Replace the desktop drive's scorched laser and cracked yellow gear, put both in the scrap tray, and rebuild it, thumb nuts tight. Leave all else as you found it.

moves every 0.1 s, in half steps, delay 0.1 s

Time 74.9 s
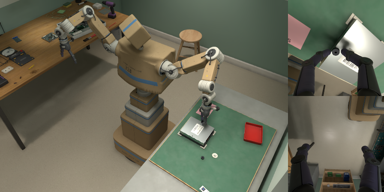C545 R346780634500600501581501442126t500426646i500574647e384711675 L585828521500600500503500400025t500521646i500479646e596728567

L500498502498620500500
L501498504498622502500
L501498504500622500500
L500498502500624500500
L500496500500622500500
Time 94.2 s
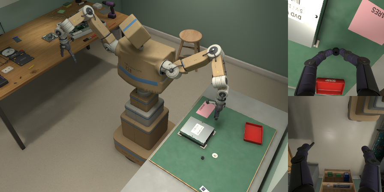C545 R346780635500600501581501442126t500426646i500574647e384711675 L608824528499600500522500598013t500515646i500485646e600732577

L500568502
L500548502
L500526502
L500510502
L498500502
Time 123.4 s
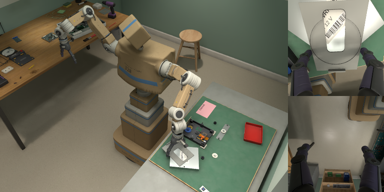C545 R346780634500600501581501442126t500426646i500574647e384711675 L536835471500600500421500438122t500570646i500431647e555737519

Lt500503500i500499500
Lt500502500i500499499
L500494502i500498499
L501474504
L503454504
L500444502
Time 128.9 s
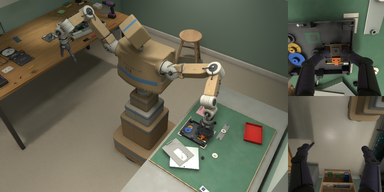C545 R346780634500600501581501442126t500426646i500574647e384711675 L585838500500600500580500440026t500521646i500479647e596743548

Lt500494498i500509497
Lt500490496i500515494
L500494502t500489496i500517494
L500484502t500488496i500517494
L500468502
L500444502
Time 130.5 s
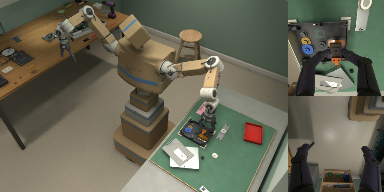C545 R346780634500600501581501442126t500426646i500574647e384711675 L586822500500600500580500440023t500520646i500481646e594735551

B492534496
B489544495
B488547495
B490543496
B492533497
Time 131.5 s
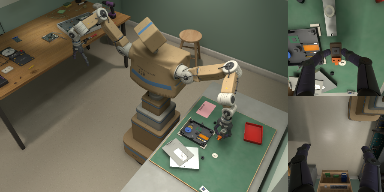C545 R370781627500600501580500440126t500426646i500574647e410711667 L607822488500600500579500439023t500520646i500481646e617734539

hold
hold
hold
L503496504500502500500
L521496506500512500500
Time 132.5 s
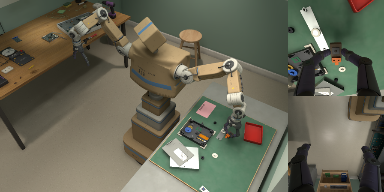C545 R371780627500600501580501440126t500426646i500574647e410711667 L625823491499600500555500417023t500520646i500481646e618733543

L614496524500566498500
L616496524498566498500
L614498524498564498500
L614498524500564498500
L605502522500560498500
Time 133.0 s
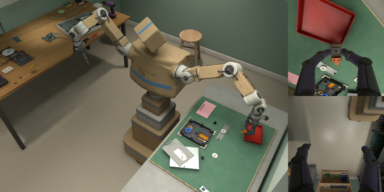C545 R371780627500600501580501440126t500426646i500574647e410711667 L654823496499600500502500400023t500520646i500481646e617734540

L593512518500554498500
L561532513498536498500
L532548509498518498500
L511536504500506498500
L502516502500502498500
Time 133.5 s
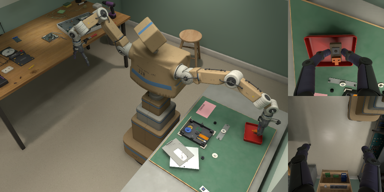C545 R371780627500600501580501440126t500426646i500574647e410711667 L672830500499600500469500405023t500520646i500481646e621747534

hold
hold
hold
L497518505
L493536505500502500500
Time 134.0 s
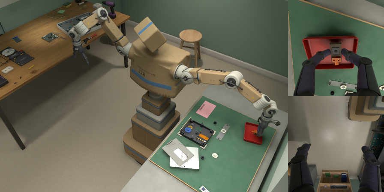C545 R371780627500600501580501440126t500426646i500574647e410711667 L672831499500600500468500405023t500520646i500481646e621748534

L495538505
L499524504
L498510502
hold
L498498502
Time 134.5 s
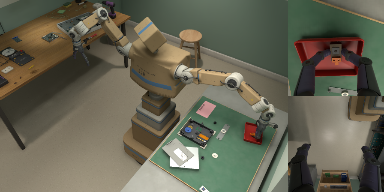C545 R371780627500600501580501440126t500426646i500574647e410711667 L671838500500600500467500405023t500520646i500481646e622751534

hold
Lt500491497i500512496
Lt500497499i500504499
Lt500501500i500499500
Lt500503500i500497500
Lt500505500i500495500
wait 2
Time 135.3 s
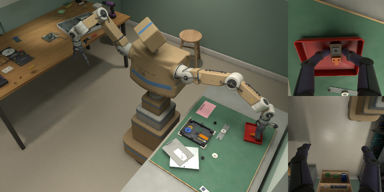C545 R371780627500600501580501440126t500426646i500574647e410711667 L671838500500600500467500405028t500522646i500478646e622751534

Lt500502500i500497500
Lt500502500
hold
L499496504
L489494506
L479490510
L475486510
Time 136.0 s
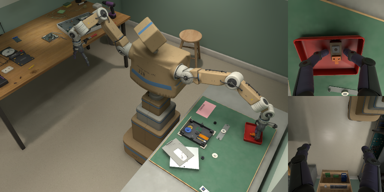C545 R371780627500600501580501440126t500426646i500574647e410711667 L669838500500600500467500405035t500526646i500474646e622750535

L475486510t500496499i500506499
Lt500501500i500499500
L493496505t500497499i500504499
Lt500502501i500498501
L500496502
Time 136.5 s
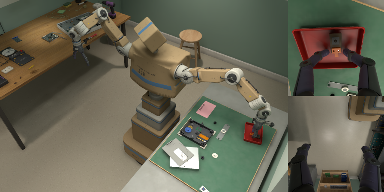C545 R371780627500600501580501440126t500426646i500574647e410711667 L665837502500600500467500405032t500525645i500476646e622745538

hold
hold
Lt500495500i500505500
hold
Lt500494500i500505500
Lt500495500i500505500
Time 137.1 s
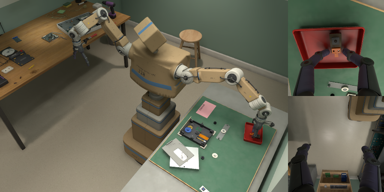C545 R371780627500600501580501440126t500426646i500574647e410711667 L666837502500600500467500405028t500523646i500478647e622745538

Lt500495500i500505500
Lt500494500i500505500
Lt500497499i500504499
Lt500495497i500509496
L500496502
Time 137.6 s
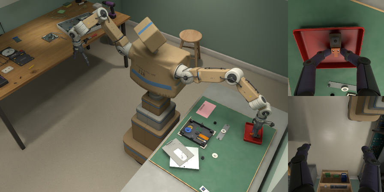C545 R371780627500600501580501440126t500426646i500574647e410711667 L666837502500600500467500405020t500518647i500481647e622744538

L500486502t500493498i500510497
L498470502t500492498
L498444502i500510497
L499428504
L500438502
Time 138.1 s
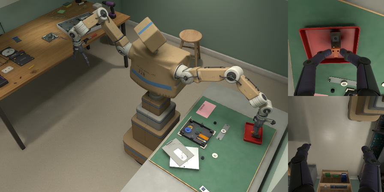C545 R371780627500600501580501440126t500426646i500574647e410711667 L666829502500600500467500405017t500517646i500483647e621741538

L500462502
L500484502
hold
hold
hold
B502500500
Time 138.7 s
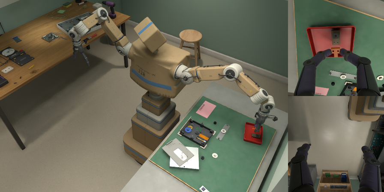C545 R371780627500600501580501440126t500426646i500574647e410711667 L666823502500600500467500405017t500517646i500483647e618737539

B508500500
B517501500
B526501499
B533500499
B540500499
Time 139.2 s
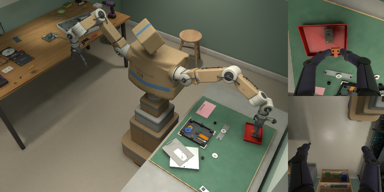C545 R367780621500600501580501440126t500426646i500574647e406711661 L661823495500600500467500406017t500517646i500483647e615737533

L498494502 B547501499
B551501499
B553500499
B555500499
B553501499
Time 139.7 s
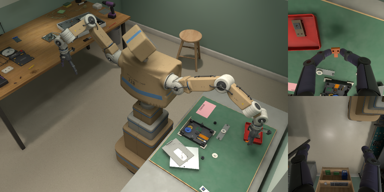C545 R352780601500600501580501440126t500426646i500574647e393711643 L646823474500600500467500406017t500517646i500483647e601737514

B549501499
B546500499
B540500499
B533501499
B524501499
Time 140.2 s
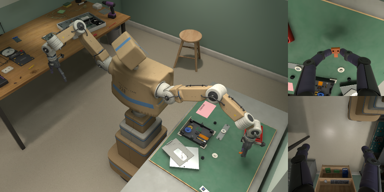C545 R338780583500600501580501440126t500426646i500574647e379711624 L632822455500600500467500406017t500517646i500483647e586737494

B514500500
hold
hold
hold
hold
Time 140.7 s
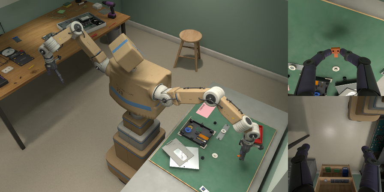C545 R335780579500600501580501440126t500426646i500574647e375711619 L629822452500600500467500406017t500517646i500483647e582737489

L483496487500480500500
L469496475500458500500
L455496463500436500500
L448498456500426500500
L442498449500418500500
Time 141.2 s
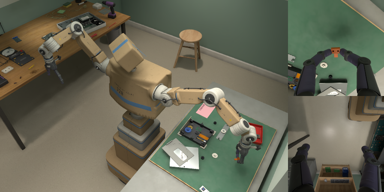C545 R335780579500600501580501440126t500426646i500574647e375711618 L622822445500600500498500400017t500517646i500483647e581737487

L440496448500414500500
L440496450500416500500
L440496450500416502500
L440498450500416502500
L438498450500414502500
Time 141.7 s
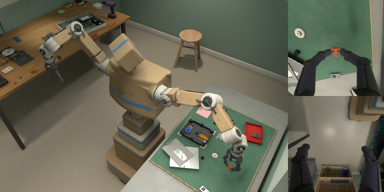C545 R335780579500600501580501440126t500426646i500574647e375711619 L607822432500600500566500425017t500517646i500483647e578739481

L438498450500414500500
L440496450500414500500
L440496450498414500500
L440496450498416500500
L442496449498416502500
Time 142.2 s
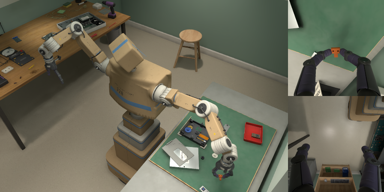C545 R335780579500600501580501440126t500426646i500574647e375711619 L592823418501600501600499491017t500517646i500483647e570743470

L440498450498416502500
L442510449498418500500
L445526453498422500500
L462548468498444500500
R501498504 L478558481498466502500
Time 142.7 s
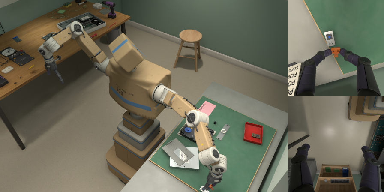C545 R335780579500600501580501440126t500426646i500574647e375711619 L577827405500600501582499558017t500517646i500483647e557749459

L493542493498484502500
L498518498
hold
hold
hold
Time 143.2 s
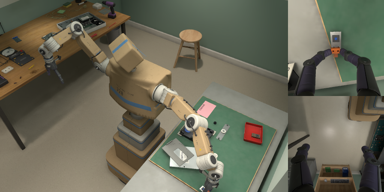C545 R335780579500600501580501440126t500426646i500574647e375711619 L575835404500600500575500566017t500517646i500483647e556755457

hold
L501496504
L499498508500502500500
L499502508
L499504506
L499506504
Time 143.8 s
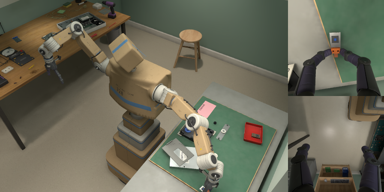C545 R335780579500600501580501440126t500426646i500574647e375711619 L575835404499600500576500566017t500517646i500483647e557754457

L499506504
L501506504
L500506502
hold
L501496504
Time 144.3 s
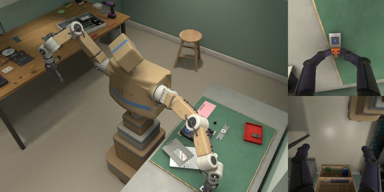C545 R335780579500600501580501440126t500426646i500574647e375711619 L575837404499600500576500565017t500517646i500483646e558755457

L501494504
hold
hold
hold
hold
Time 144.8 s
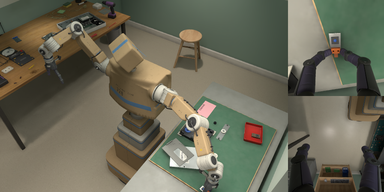C545 R335780579500600501580501440126t500426646i500574647e375711619 L575837404499600500576500565017t500517646i500483646e558755457

L498496502t500495499i500508498
Lt500499500i500502500
Lt500501500i500499500
Lt500503500i500497500
Lt500506499i500495499
Lt500510499i500490499
Lt500508500i500493500
Lt500504500
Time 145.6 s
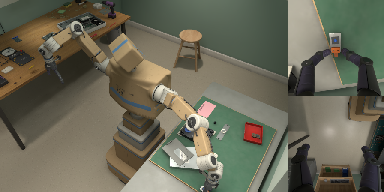C545 R335780579500600501580501440126t500426646i500574647e375711619 L575837404499600500576500565030t500524646i500477646e558755457

hold
hold
L499498506
L492502514500500498500
L483506519
L480508522
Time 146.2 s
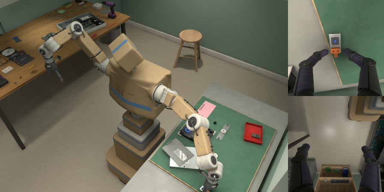C545 R335780579500600501580501440126t500426646i500574647e375711619 L574838405500600500576500566038t500528646i500473647e559755458

L481506520
hold
L495498507
hold
hold
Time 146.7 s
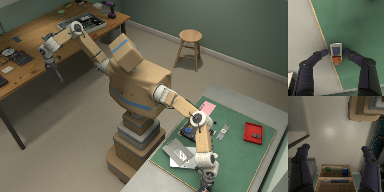C545 R335780579500600501580501440126t500426646i500574647e375711619 L571840408500600500576500566038t500528646i500473647e563754461

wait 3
L501494504
hold
hold
Lt500499500i500501500
Lt500495500i500505500
hold
Lt500495500i500505500
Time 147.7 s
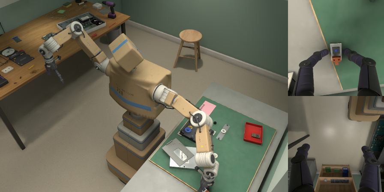C545 R335780579500600501580501440126t500426646i500574647e375711619 L571839408500600500576500565035t500526646i500474647e564754461

Lt500495500i500505500
Lt500495500i500505500
Lt500501500i500502500
Lt500497499i500506498
Lt500492497i500512496
Lt500488496i500516494
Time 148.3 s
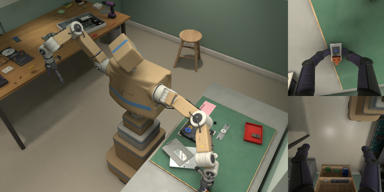C545 R335780579500600501580501440126t500426646i500574647e375711619 L571839408500600500576500565025t500521646i500480647e564754461

hold
L499488504t500489496i500516494
L499476504
L498452502
L498426502e483454507
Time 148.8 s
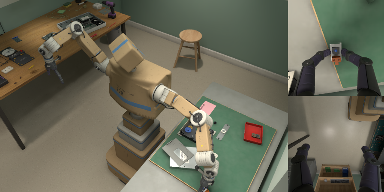C545 R335780579500600501580501440126t500426646i500574647e375711619 L571837408500600500576500565023t500520646i500481646e564753461

L498420502e479448510
L499434504e479458506
L501460504500500500500
hold
hold
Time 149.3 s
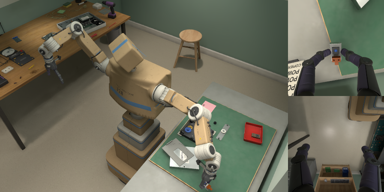C545 R335780579500600501580501440126t500426646i500574647e375711619 L571823408500600500576500565023t500520646i500481646e560743463

hold
hold
B497499500
B488497500
B475494501
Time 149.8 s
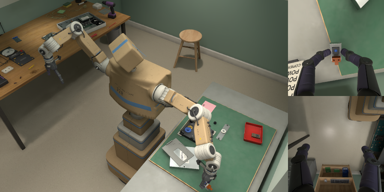C545 R335780579500600501580501440126t500426646i500574647e375711619 L571823409500600500576500565023t500520646i500481646e560743463

B463491501
B452488501
B445486502
B437485502
B434484502
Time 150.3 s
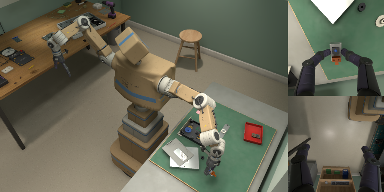C545 R344780600500600501580501440126t500426646i500574647e383711638 L581823431500600500575500566023t500520646i500481646e569743482

B434484502
B436484502
B442486502
B449488502
B461490501
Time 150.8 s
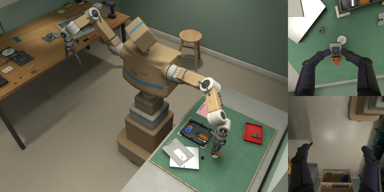C545 R357780630500600501580501441126t500426646i500574647e395711667 L595822462500600500575500566023t500520646i500481646e582743513

B472493501
B485496500
hold
hold
hold
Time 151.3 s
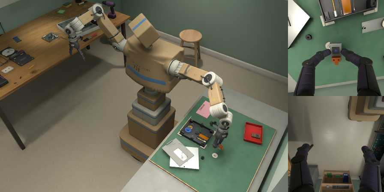C545 R361780639500600501580501441126t500426646i500574647e400711679 L599822471500600500575500566023t500520646i500481646e587743525

hold
hold
hold
hold
L499496504500504500500
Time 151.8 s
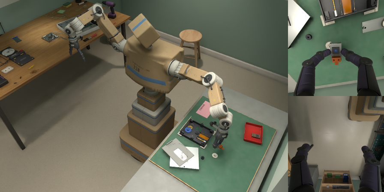C545 R361780639500600501580501441126t500426646i500574647e400711679 L599823471500600500575500566023t500520646i500481646e588743525

L493496518500520500500
L486496533500540500500e525478528
L477496551500562500500e538470544
L472494560500576500500
L469496566500584500500
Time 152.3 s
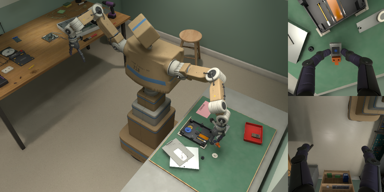C545 R361780639500600501580501441126t500426646i500574647e400711679 L596823478500600500592500539023t500520646i500481646e593740531

L469496566500584500500
L469496564502584500500
L471496564502582500500
L472496562502578502500
L475500555502570502500
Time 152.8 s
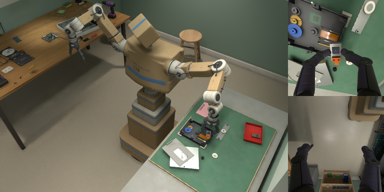C545 R361780639500600501580501441126t500426646i500574647e400711679 L588823494500600499594499466023t500520646i500481646e602735543

L482514538502546500500
L489532520500524500500
L497544509
L500544502500502502500
L502532502
